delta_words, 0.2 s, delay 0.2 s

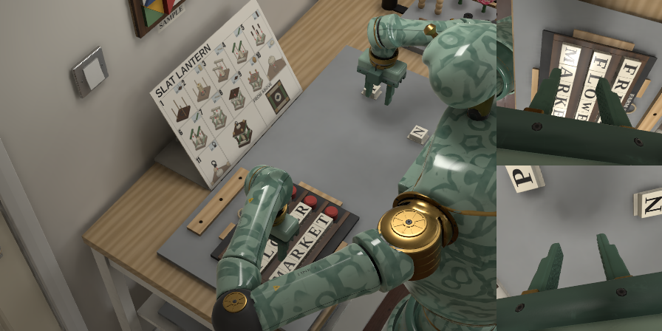R 259 1344 1351, 0 100 2, 82 1 -57, 44. L -21 1313 877, 0 100 0, -81 0 58, 45. Base. Camera 1457, -4 76 64, 100 5 0

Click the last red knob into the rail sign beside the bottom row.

done
